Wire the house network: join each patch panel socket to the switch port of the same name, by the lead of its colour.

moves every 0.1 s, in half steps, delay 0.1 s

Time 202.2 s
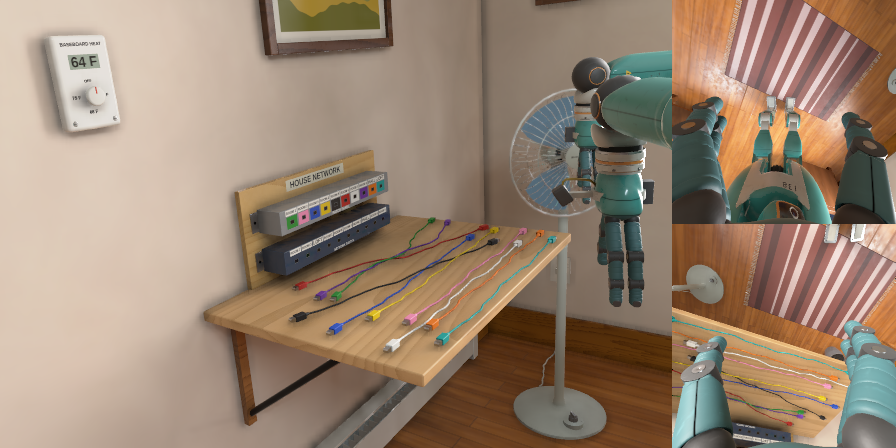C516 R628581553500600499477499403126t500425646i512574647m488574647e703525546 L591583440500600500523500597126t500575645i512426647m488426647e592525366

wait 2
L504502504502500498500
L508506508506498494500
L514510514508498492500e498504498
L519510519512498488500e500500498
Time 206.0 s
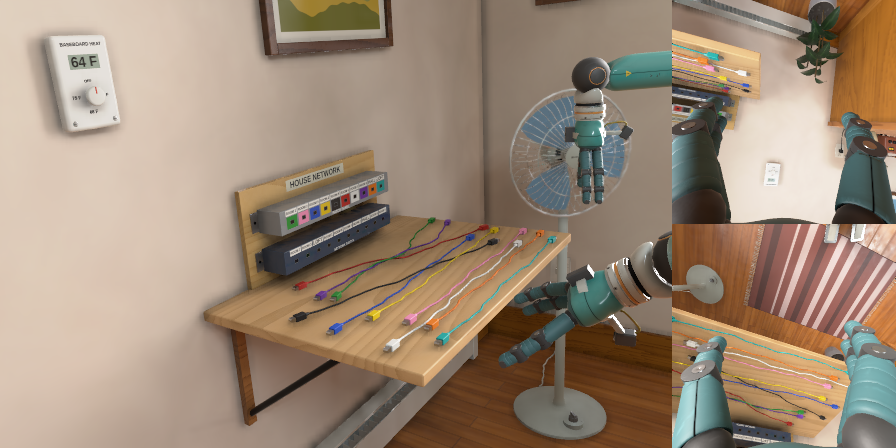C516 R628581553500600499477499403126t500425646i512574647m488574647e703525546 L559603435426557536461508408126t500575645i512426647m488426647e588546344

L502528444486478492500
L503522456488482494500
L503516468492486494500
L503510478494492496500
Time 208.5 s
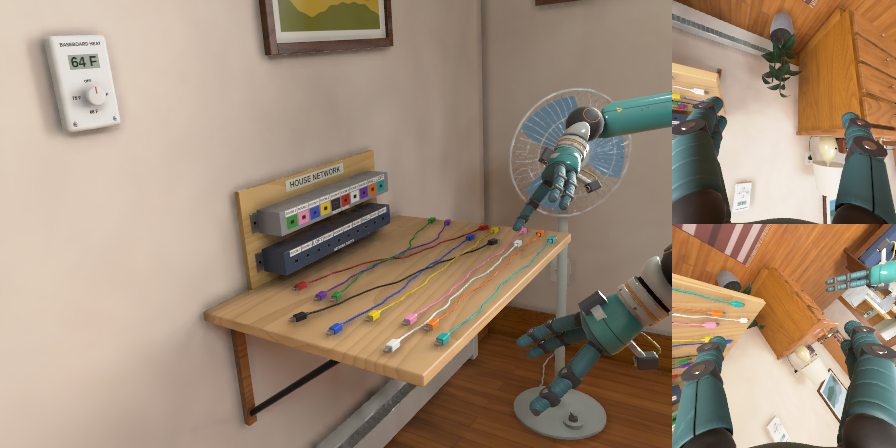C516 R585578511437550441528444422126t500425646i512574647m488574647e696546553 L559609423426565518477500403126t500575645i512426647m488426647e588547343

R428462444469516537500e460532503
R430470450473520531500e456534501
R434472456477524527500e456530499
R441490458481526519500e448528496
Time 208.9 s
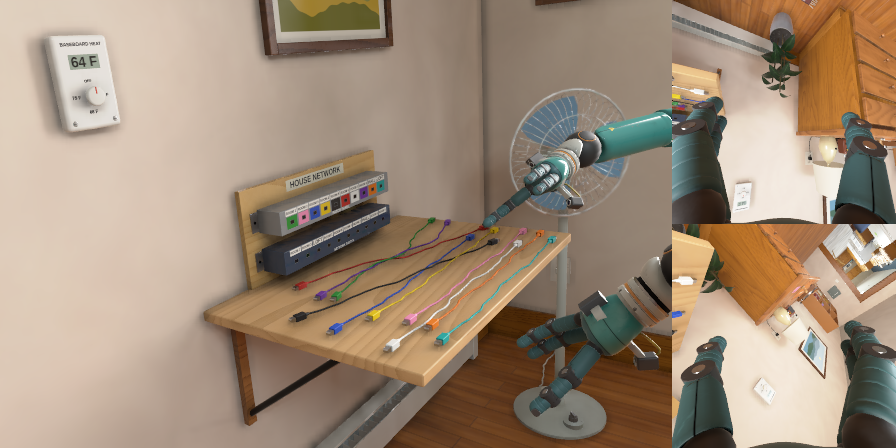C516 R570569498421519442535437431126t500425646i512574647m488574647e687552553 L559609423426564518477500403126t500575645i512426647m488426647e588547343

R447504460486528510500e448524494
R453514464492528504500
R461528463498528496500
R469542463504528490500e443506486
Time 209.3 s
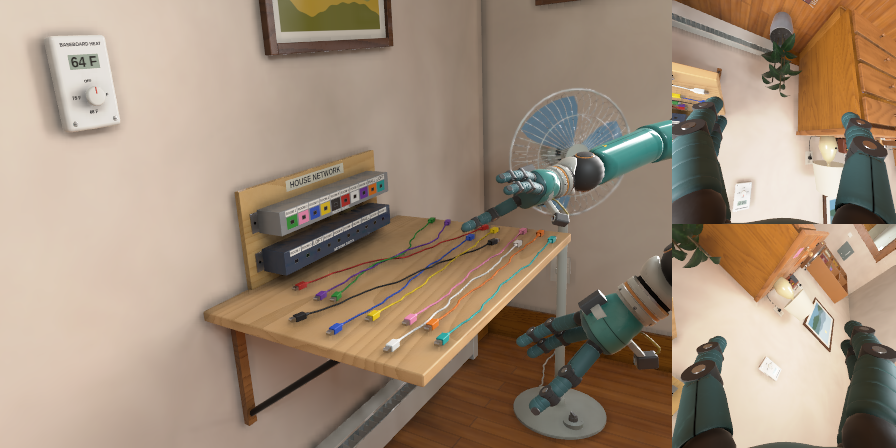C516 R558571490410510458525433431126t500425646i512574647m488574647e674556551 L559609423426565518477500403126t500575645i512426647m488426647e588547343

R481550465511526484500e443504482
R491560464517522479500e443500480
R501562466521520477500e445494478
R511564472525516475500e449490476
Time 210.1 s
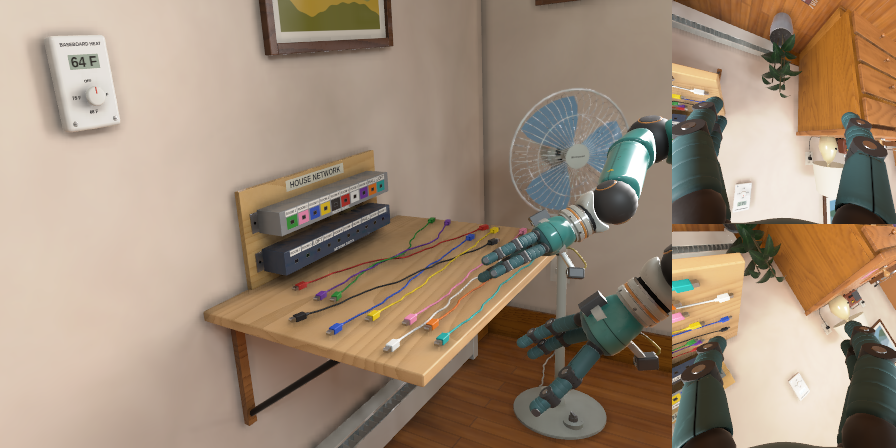C516 R560597477411545493486458410126t500425646i512574647m488574647e653553542 L559609423426565518477500403126t500575645i512426647m488426647e588547343

R536544497531506475500e465484477
R534532501529504479500e473482481
R532528503527502481500e477484483
R528522503524502485500e479488483
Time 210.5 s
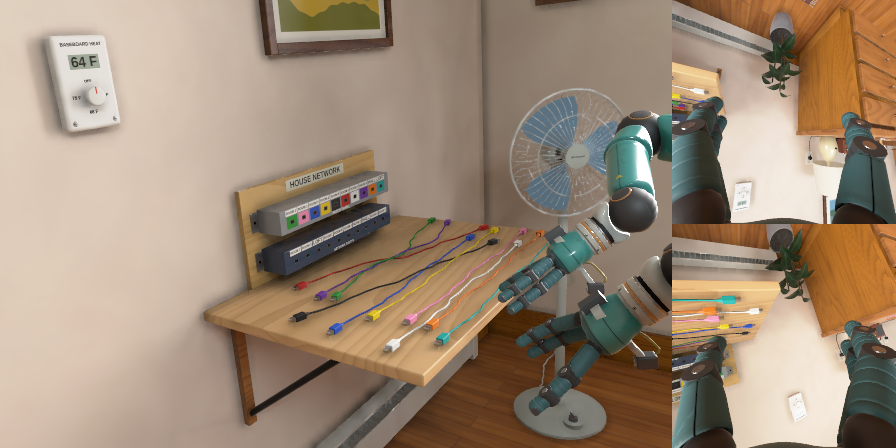C516 R568605477420559508478484404126t500425646i512574647m488574647e646550537 L559609423426565518477500403126t500575645i512426647m488426647e588547343

R522516505520502487500
R516510505516500489500
R512508504510500494500
hold
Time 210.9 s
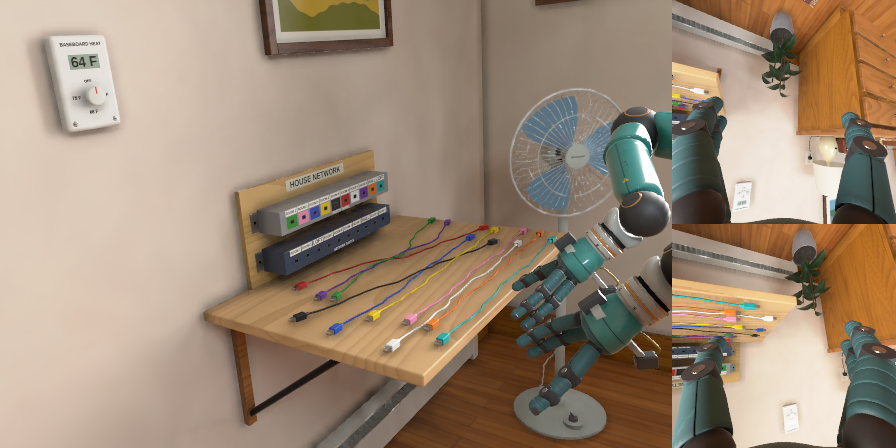C516 R572609479425564517477499403126t500425646i512574647m488574647e644549535 L559609423426565518477500403126t500575645i512426647m488426647e588547343

hold
hold
B501499500
B504497498
B510493495
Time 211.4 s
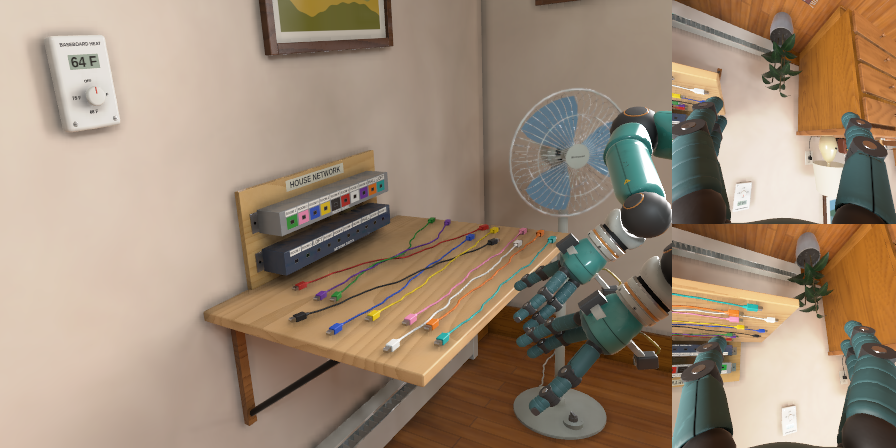C516 R573609479425564518477500403126t500425646i512574647m488574647e643549536 L559609423426565518477500403126t500575645i512426647m488426647e588547344

R498502502500500498500 B516489493
B521485490
B525482488
R500500502 B530479486
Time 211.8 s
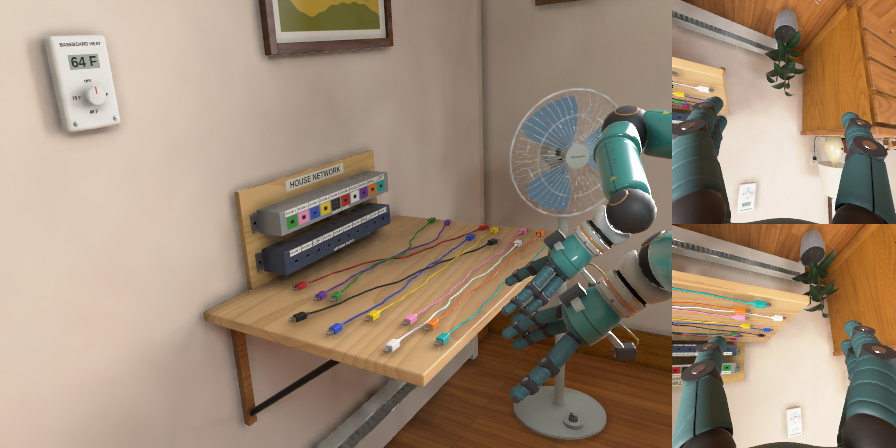C516 R568609489426565520474500403126t500425646i512574647m488574647e640549545 L554609433426565520474500403126t500575645i512426647m488426647e579547355

B535476484
B539472482
B543469480
B545467478
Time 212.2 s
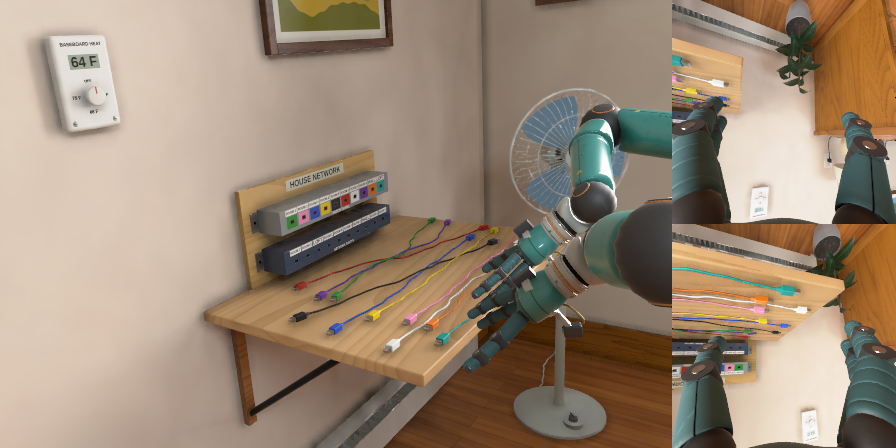C516 R560609510427565523470500405126t500425646i512574647m488574647e634549564 L542609455427565523469500405126t500575645i512426647m488426647e563547377

B548465477
B551463476
B553462475
B554461474
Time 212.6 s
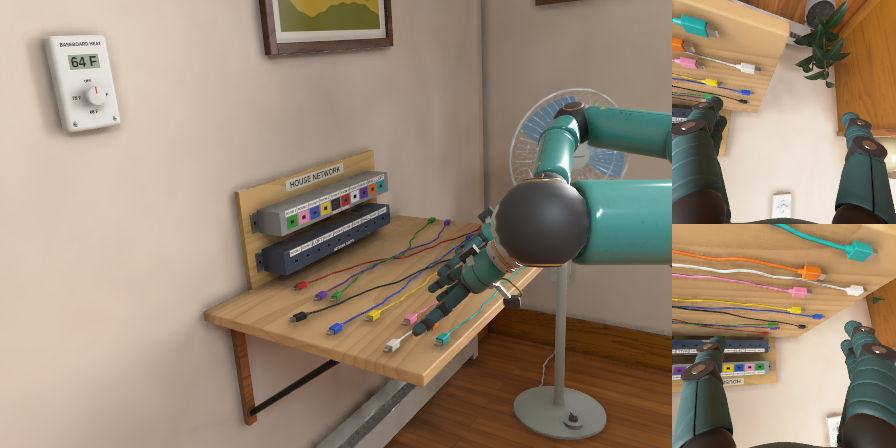C516 R550609540429565528463500407126t500425646i512574647m488574647e628549589 L529609487429565528463500407126t500575645i512426647m488426647e543547408

B554461474
B554460474
B554460474
B554460474
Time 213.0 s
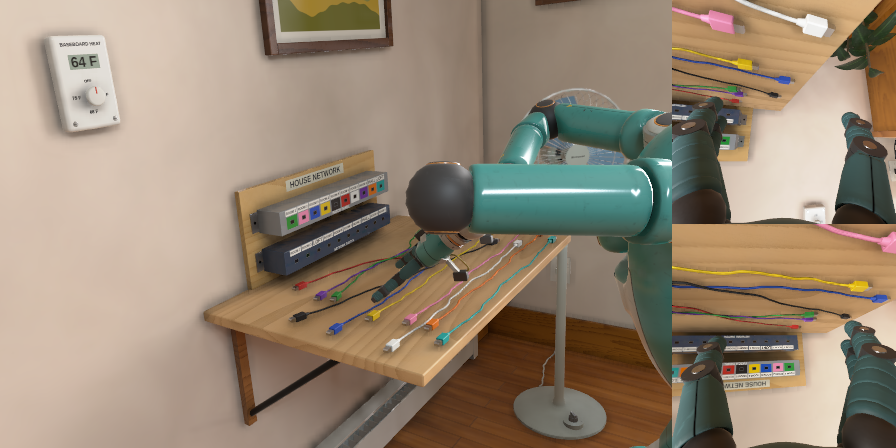C516 R542609574432565534456500410126t500425646i512574647m488574647e624549616 L517609522432565534456500410126t500575645i512426647m488426647e525547443

B553462475
B551464476
B548466477
B545467479
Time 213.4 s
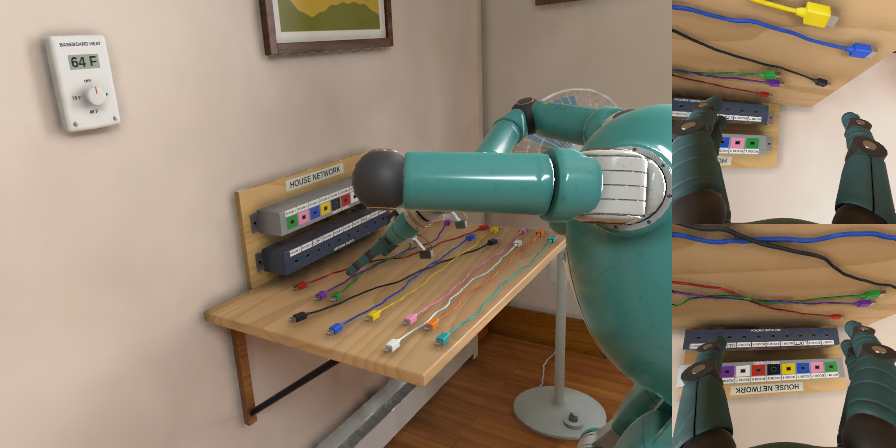C516 R537609607434565539449500414126t500425646i512574647m488574647e621549642 L507609558434565539449500414126t500575645i512426647m488426647e510547476

B542469480
B538472482
B535475484
B530479486
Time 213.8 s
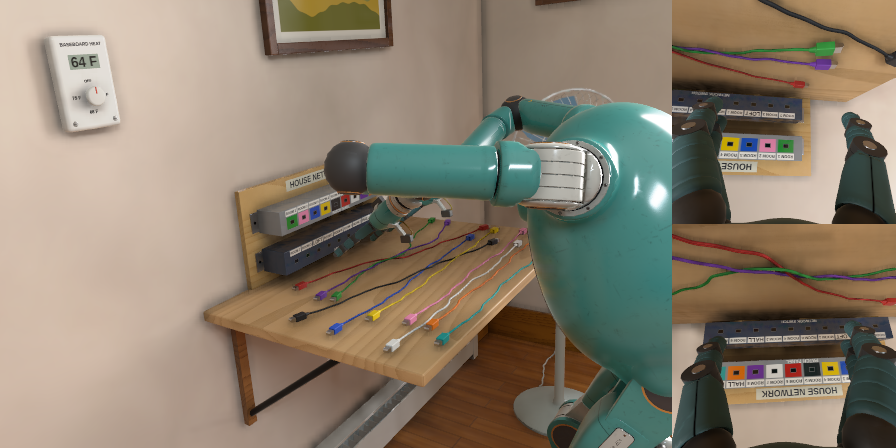C516 R535609633437565543444500417126t500425646i512574647m488574647e621549663 L502609586437565543444500417126t500575645i512426647m488426647e500547503

B525483488
B520486490
B515489493
B510493495
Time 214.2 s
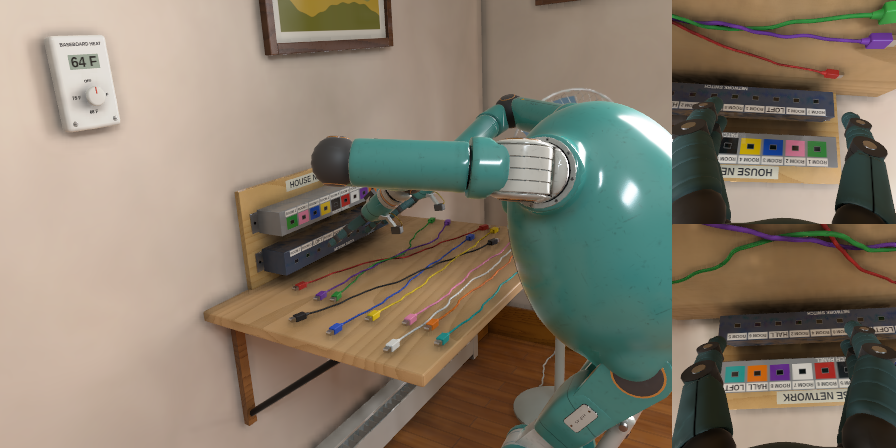C516 R534609648438565545441500419126t500425646i512574647m488574647e621549673 L500609602438565545441500419126t500575645i512426647m488426647e496547518

hold
hold
hold
hold
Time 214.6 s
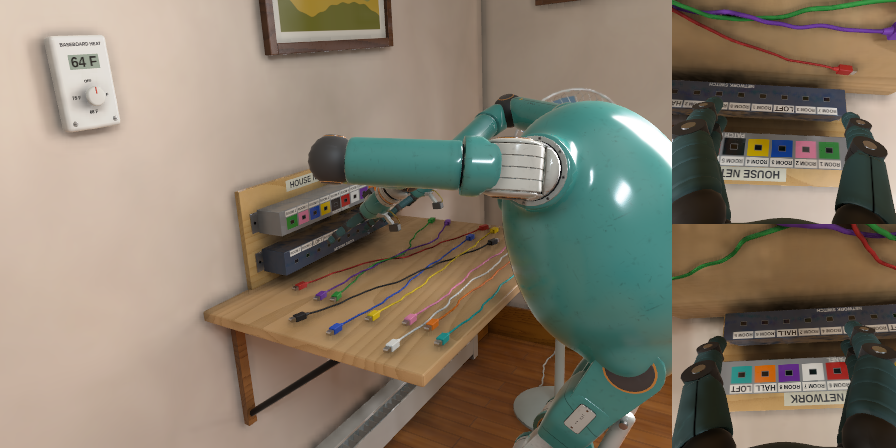C516 R534609650439565545441500419126t500425646i512574647m488574647e621549674 L500609604439565545441500420126t500575645i512426647m488426647e495547519

hold
hold
hold
hold
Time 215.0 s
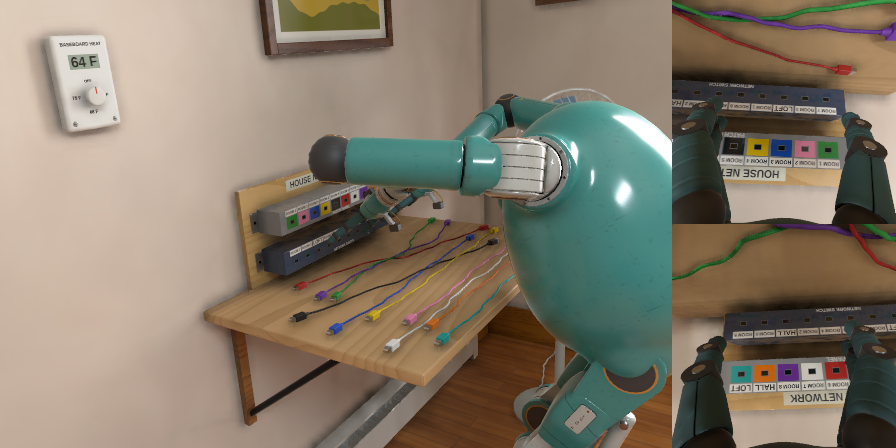C516 R534609650439565545441500419126t500425646i512574647m488574647e621549674 L500609604439565545441500420126t500575645i512426647m488426647e495547519

L500502492502492496500t500493500i500507500m500507500
L500504486502484492500t500488500i500512500m500512500
L499506480504478490500t500489500i500511500m500511500
L499508476504474490500t500491500i500511500m500511500
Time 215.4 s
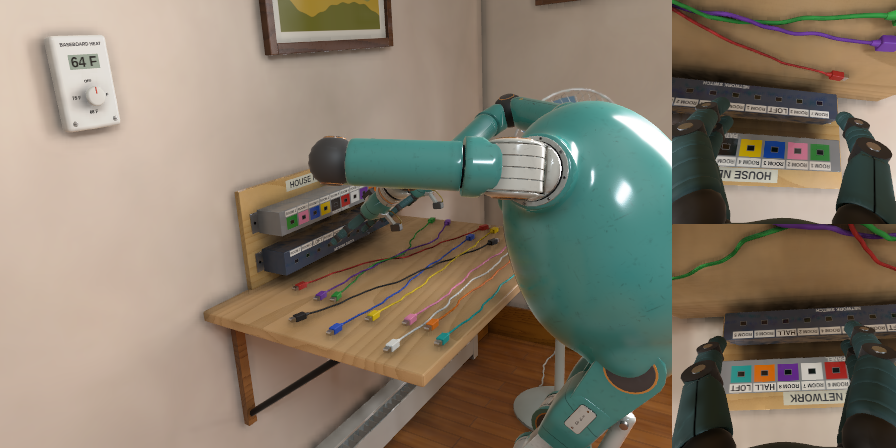C516 R534609650439565545441500419126t500425646i512574647m488574647e621549674 L500610601437567540449504414110t500564646i512437647m488437647e495548519

L499510474504472488500t500493500i500511500m500511500
L499508474506472488500t500494500i500511500m500511500
L497508476506472488500t500494500i500511500m500511500
L497508474504470488500t500494500i500511500m500511500
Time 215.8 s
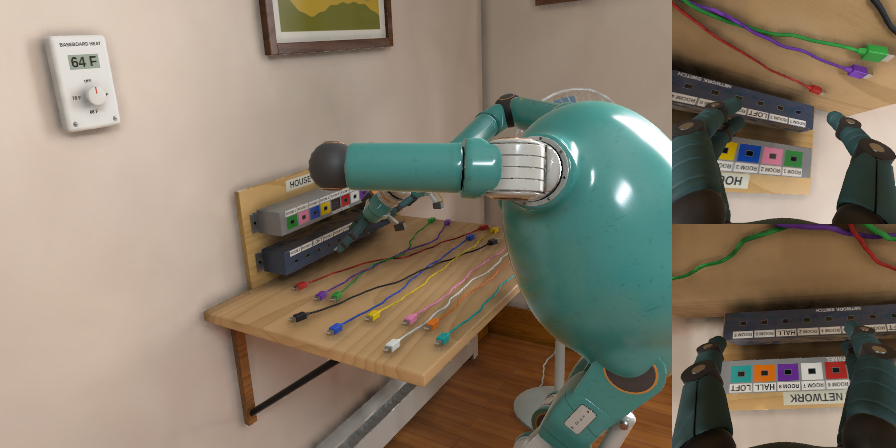C516 R534609650439565545441500419126t500425646i512574647m488574647e621549674 L499612595436571529469511406089t500556646i512450647m488450647e495551519

L497508474504470486500t500493500i500511500m500511500
L499508474506472486500t500492500i500511500m500511500
L497508474506472488500t500491500i500512500m500512500e498502492
L497508474504472488500t500491500i500512500m500512500
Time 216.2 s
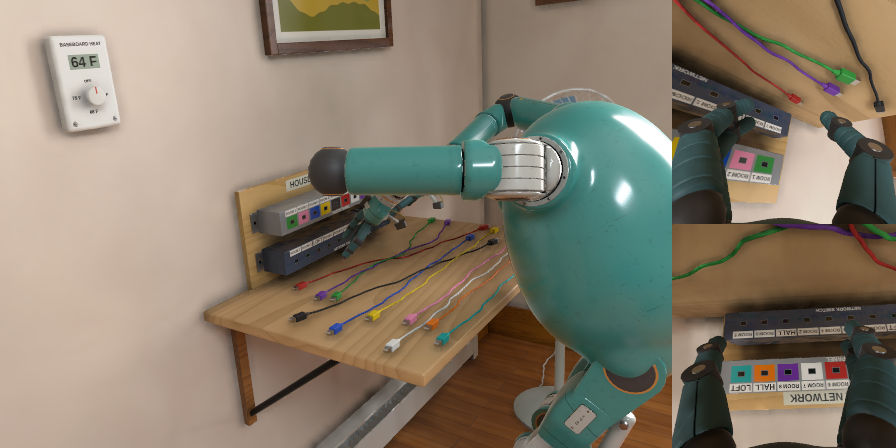C516 R534609650439565545441500419126t500425646i512574647m488574647e621549674 L499614589439577518492517402067t500547646i512463647m488463647e495553518

L497508476504472488500t500491500i500512500m500512500
L497508474504472488500t500491500i500511500m500511500
L497508474506472488500t500489500i500506500m500506500
L497508474506472488500t500488500i500504500m500504500
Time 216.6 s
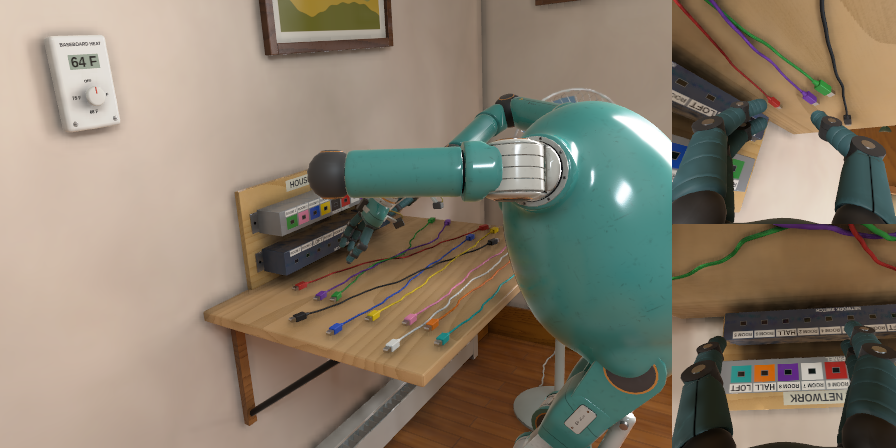C516 R534609650439565545441500419126t500425646i512574647m488574647e621549674 L499615583443582508514520403043t500536646i512476647m488476647e494554515

L497508474504472486500t500488500
L497506474504472488500t500492498i500508498m500508498
L497508472506470488500t500496500i500501500m500501500
L497510474506472488500t500498500i500499500m500499500
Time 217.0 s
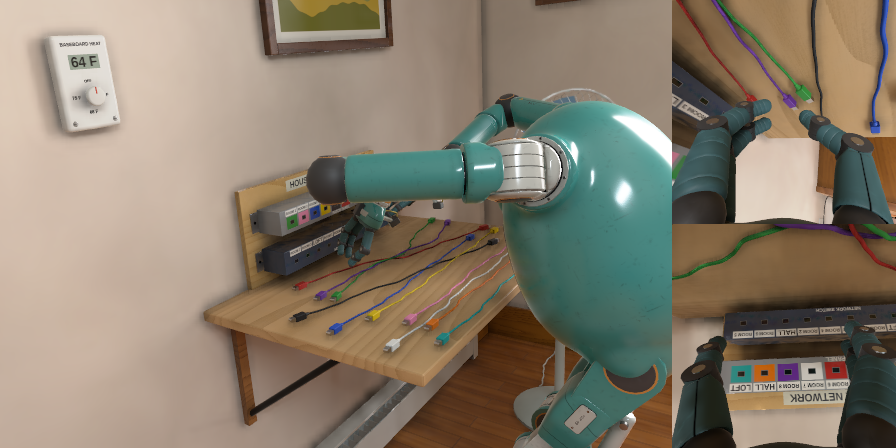C516 R534609650439565545441500419126t500425646i512574647m488574647e621549674 L498617577450587500537521409027t500525645i512480646m488480646e494556512

L497508474504472486500
L497508474504472486500
L495508474506472488500
L495508474506472488500e499498474
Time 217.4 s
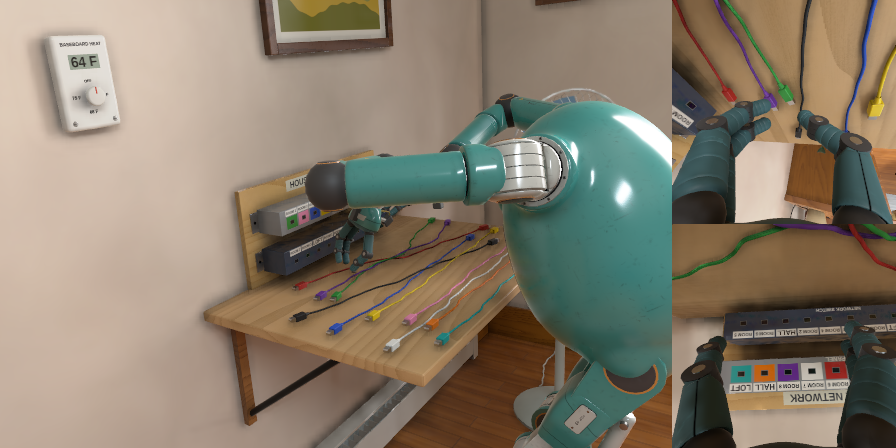C516 R534609650439565545441500419126t500425646i512574647m488574647e621549674 L498619571460591493557519420029t500524646i512478647m488478647e493558507

L497508474504472488500
L497508472504470488500
L497510472506472486500
L495508474506472486500
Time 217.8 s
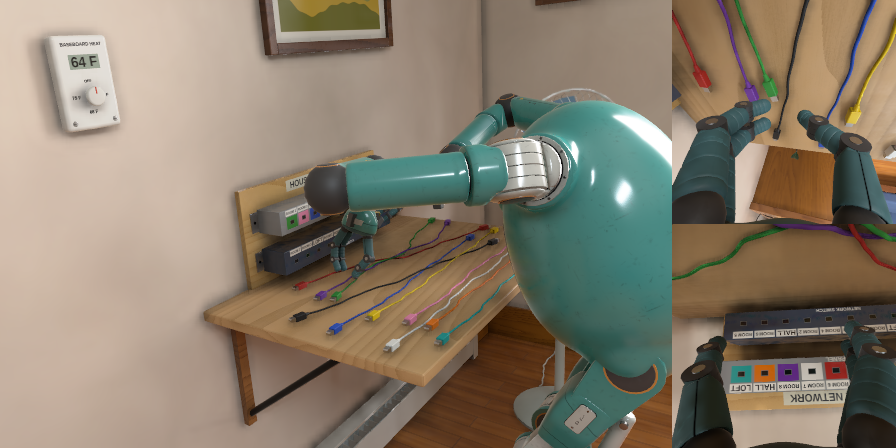C516 R534609650439565545441500419126t500425646i512574647m488574647e621549674 L497621565471595489575516435029t500524646i512478647m488478647e493558501

L495508474504472488500
L497508472504472488500
L497508472506472488500
L495508472506470488500
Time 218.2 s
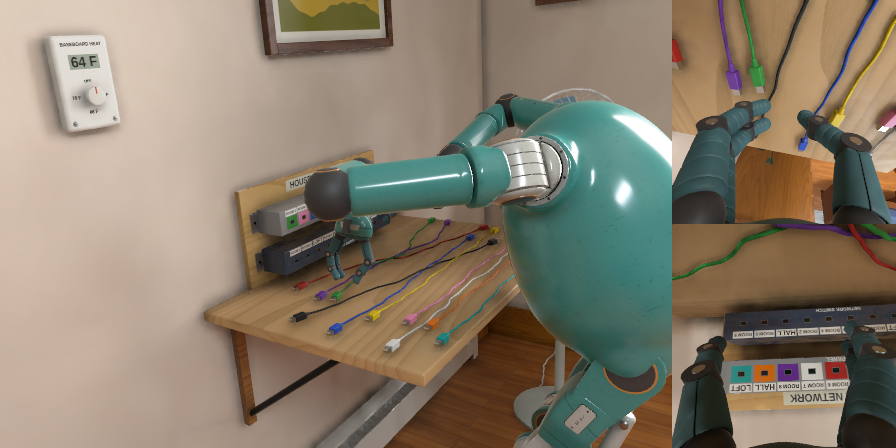C516 R534609650439565545441500419126t500425646i512574647m488574647e621549674 L497623559482598487588510453029t500524646i512478647m488478647e494559494

L495508474504472488500
L497508476504474488500
L497506480504478490500
L497504484504484492500
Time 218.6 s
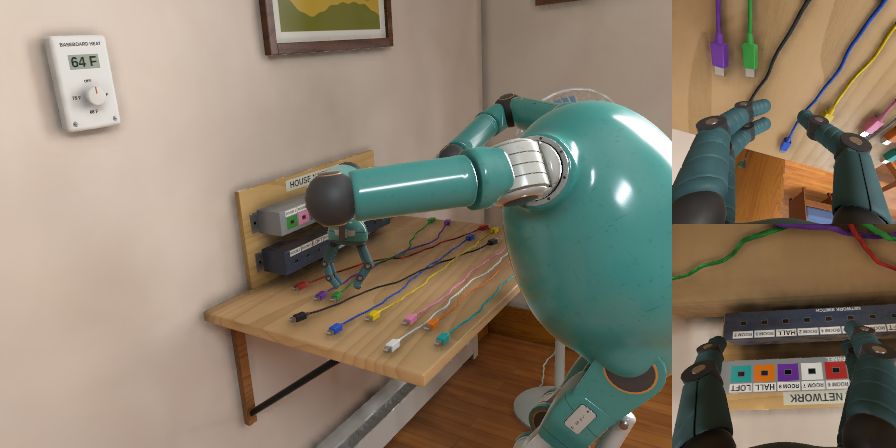C516 R534609650439565545441500419126t500425646i512574647m488574647e621549674 L496625554493599488596503472029t500524646i512478647m488478647e495559487

L498502492
hold
hold
hold
B501504494
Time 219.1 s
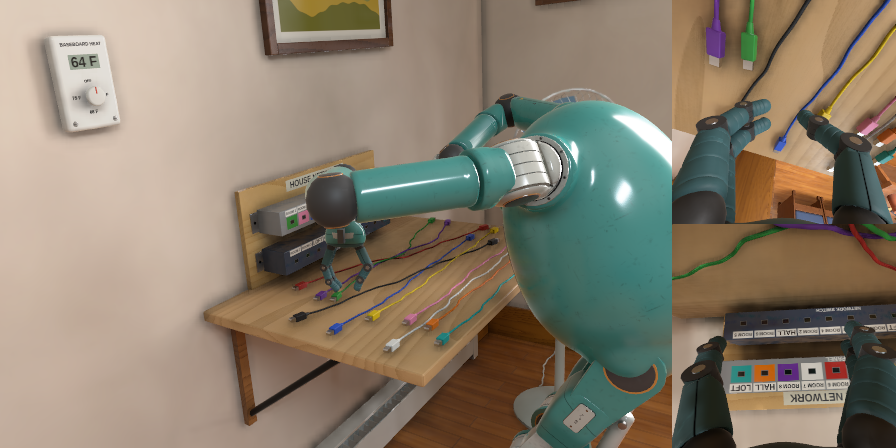C516 R534609650439565545441500419126t500425646i512574647m488574647e621549674 L496625553495599489597502475029t500524646i512478647m488478647e495559485

B504511482
B508519470
B511525461
B512530455
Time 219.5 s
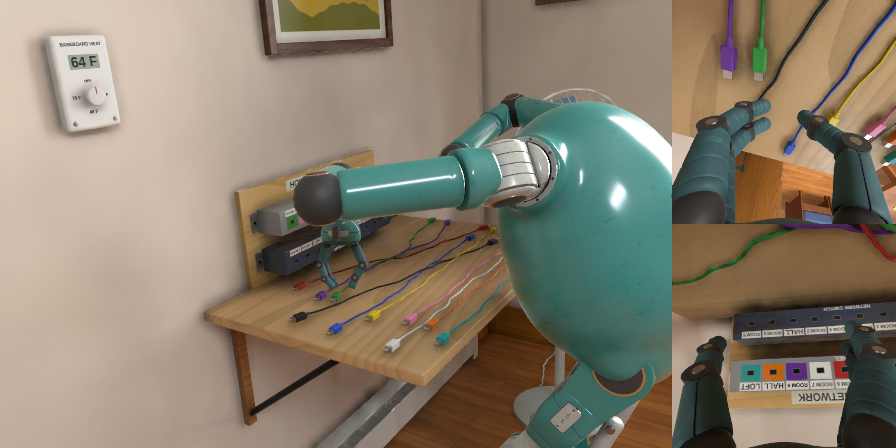C516 R537609653442565550435500424126t500425646i512574647m488574647e625549670 L491625559494599489594502467029t500524646i512478647m488478647e484559492

B513531452
B513531452
L500500500 B511527456
B509522464
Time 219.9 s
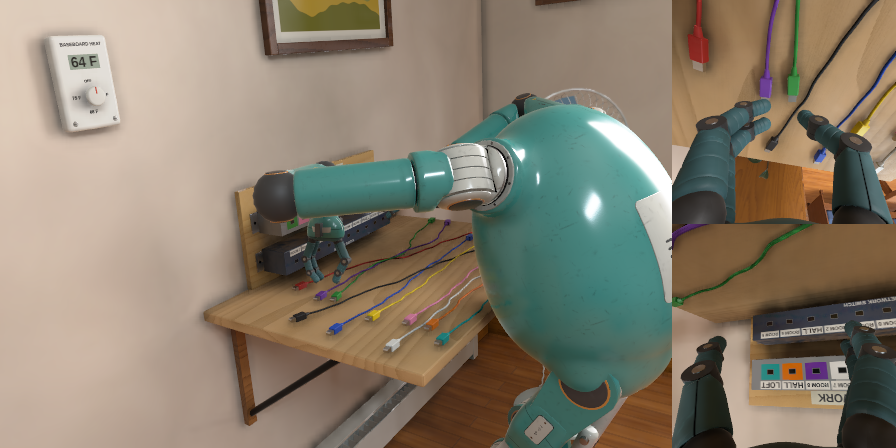C516 R541609657450565558425500434126t500425646i512574647m488574647e631549661 L482625571493599490589502454029t500524646i512478647m488478647e467559505

B507517474
B504509486
hold
hold
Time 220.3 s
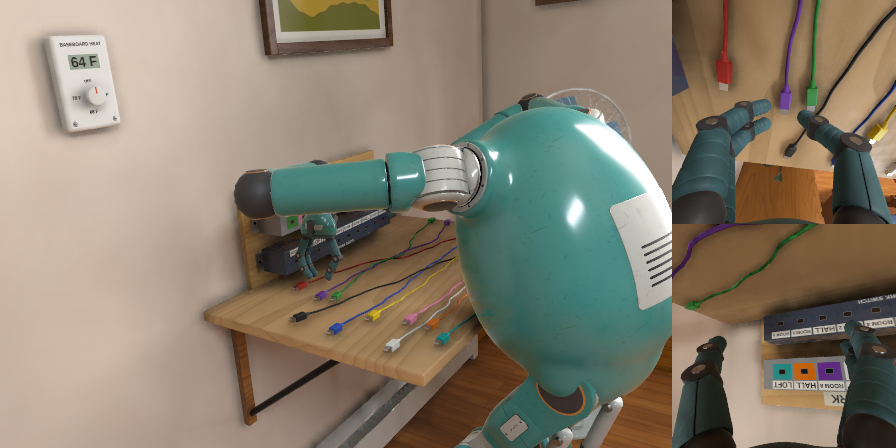C516 R542609658453565560421500438126t500425646i512574647m488574647e633549658 L480625575493599490586502449029t500524646i512478647m488478647e461559511

hold
hold
hold
hold
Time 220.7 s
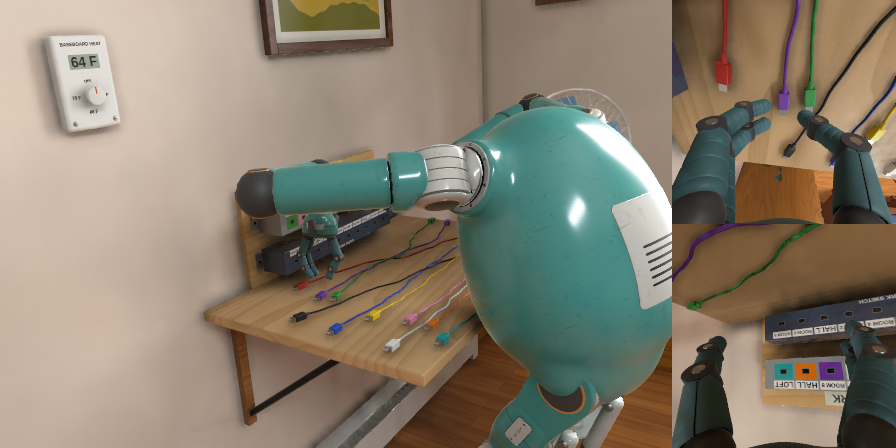C516 R543609659453565560421500438126t500425646i512574647m488574647e633549658 L480625575492599491586502450029t500524646i512478647m488478647e461559510

hold
L500518500t500496500i500503500m500503500
L498536500500502500500t500493498i500505499m500505499
L500546500t500497500i500503500m500503500
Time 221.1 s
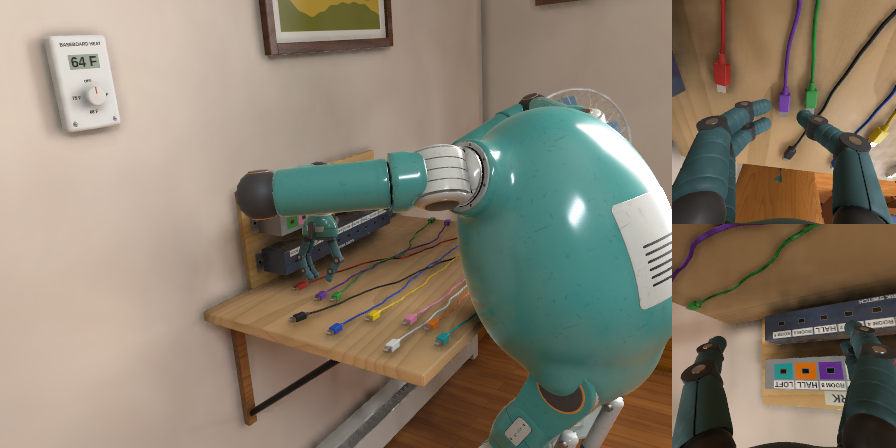C516 R543609659453565560421500438126t500425646i512574647m488574647e633549658 L480629575492599490586502449023t500521645i512480646m488480646e461561511

L500544500500502500500t500493498i500506499m500506499
L500538498t500501500i500500501m500500501
L500528500i500499500m500499500
L500516500t500503501
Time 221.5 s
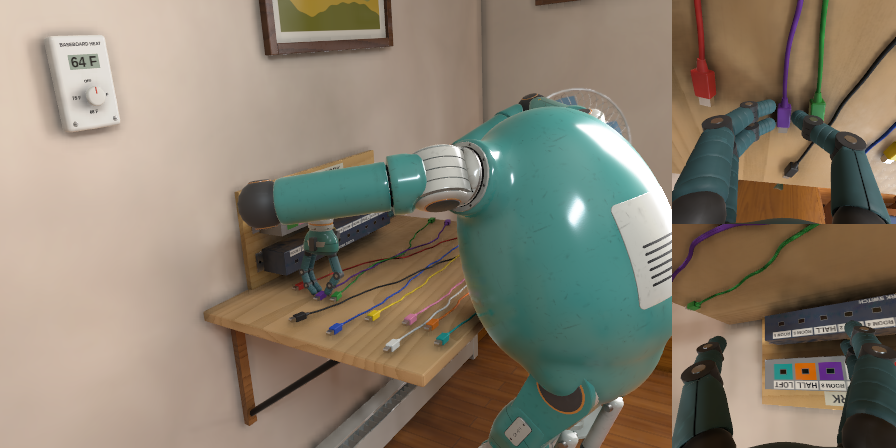C516 R543609659453565560421500438126t500425646i512574647m488574647e633549658 L480637575492599490586502448019t500518645i512482646m488482647e461565511

Lt500502501m500499500
Li500498501
hold
Lt500502501i500498501
Li500497502
hold
L500504500t500503501
Li500496502
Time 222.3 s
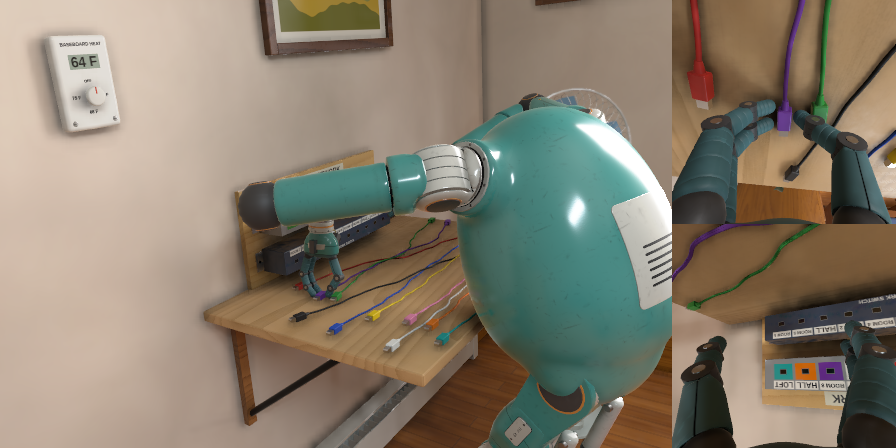C516 R543609658453565560421500438126t500425646i512574647m488574647e633549658 L480637575492599491586502448020t500519645i512483646m488481647e461565511

L502500502
L504498504i500495502
L504502504
L500504502t500499500i500496501
L500506500
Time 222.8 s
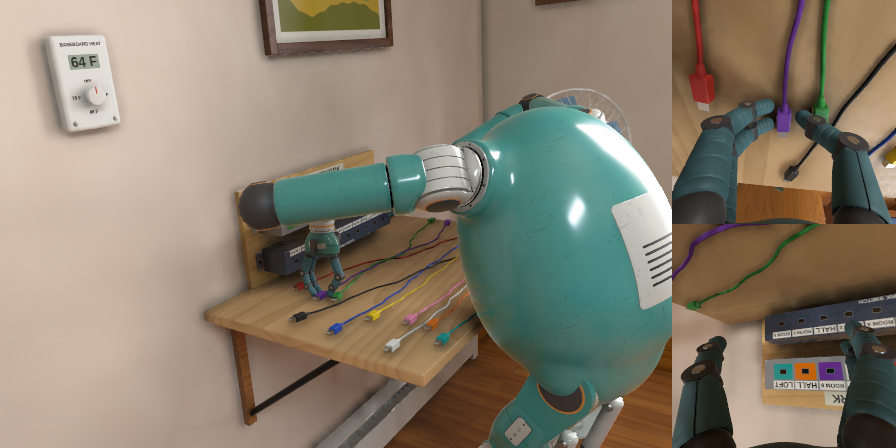C516 R543609658453565560421500438126t500425646i512574647m488574647e633549658 L481637576492599491586502448023t500521646i512481647m488481647e461565512

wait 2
L500502500t500494500i500504500m500505500
L500500500i500505500
Lt500494500m500505500
Lt500494500i500505500m500505500
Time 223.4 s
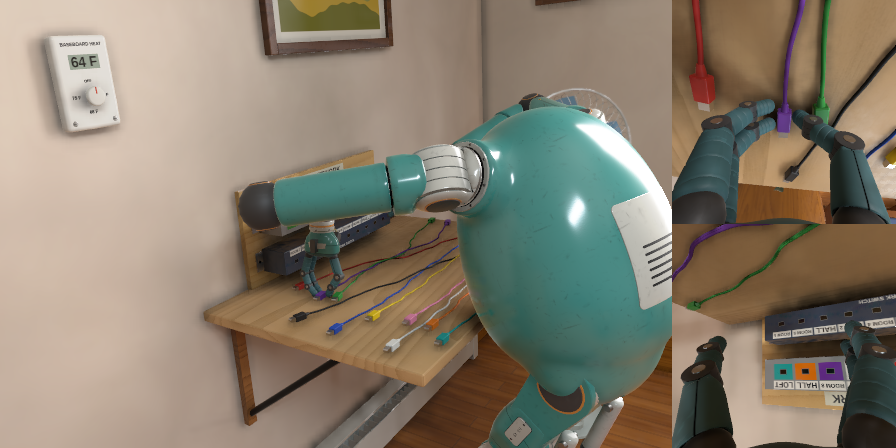C516 R543609659453565560421500438126t500425646i512574647m488574647e633549658 L481637576492599491586502448015t500516646i512483647m488484647e461565512

Lt500499500i500505500m500501500
Li500505500m500500499
Li500506500m500500499
Lt500494498i500502499m500504499
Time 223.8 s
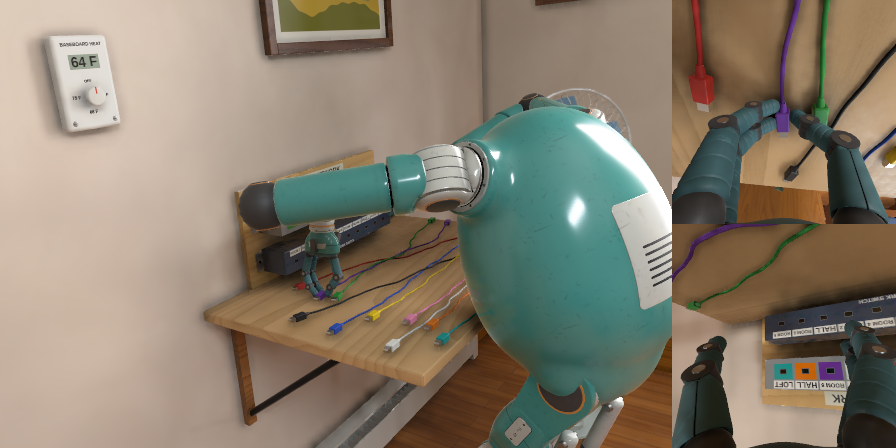C516 R543609659453565560421500438126t500425646i512574647m488574647e633549658 L481636576492599491586502448012t500515646i512488647m488484647e461565512

Lt500487495i500505497m500509497
Lt500482492i500510495m500513495
Lt500483492i500512495m500514495
hold
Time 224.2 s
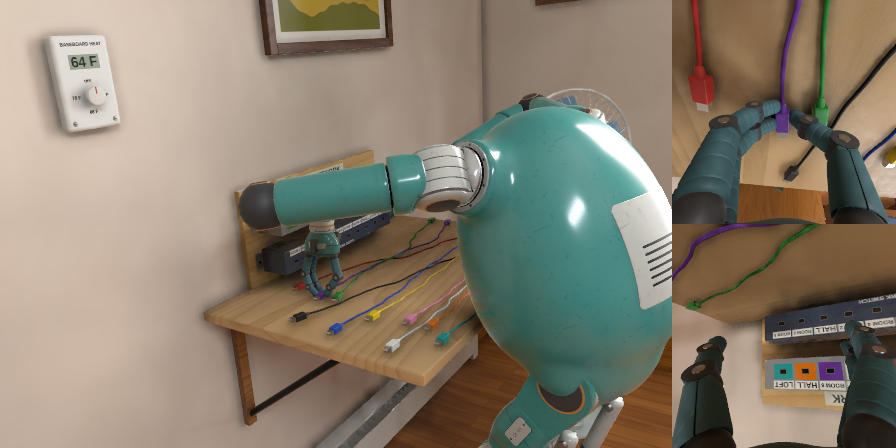C516 R543609659453565560421500438126t500425646i512574647m488574647e633549658 L481637576492599491586502448008t500512645i512488646m488485647e461565512

hold
R512504502496506500500t500508500i500492500m500492500 L508482494500508500500
R524506505490514500500t500512500i500488500m500488500 L518464485500518500500
R536508507486520500500t500511500i500489500m500489500 L521466477500528500500
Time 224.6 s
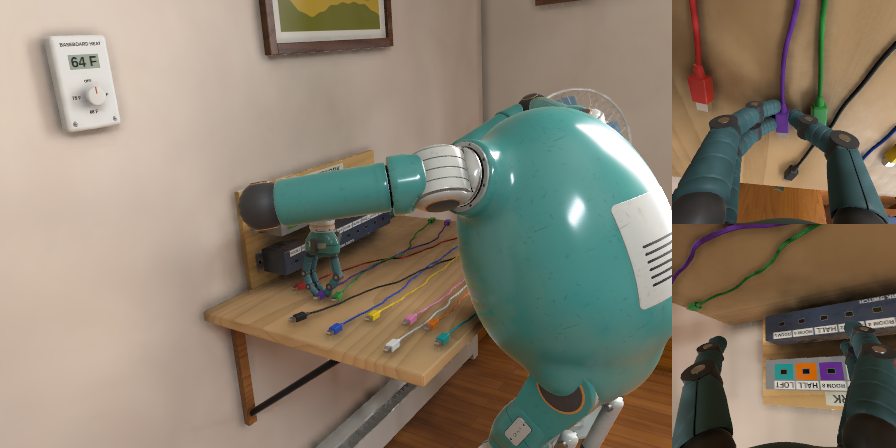C516 R545609659455566560419499441122t500430646i512569647m488569647e635549658 L482634575492599491583502445008t500512645i512489646m488485647e461563510

R542510509486524500500t500509499i500490499m500490499 L523482471500534500500
R544510509484526501500t500507500i500489500m500489500 L523494469500536500500
R544510511484526501500t500506500i500489500m500489500 L521500469500538500500
R544512511484526501500t500506500i500488500m500488500 L521502469500538500500
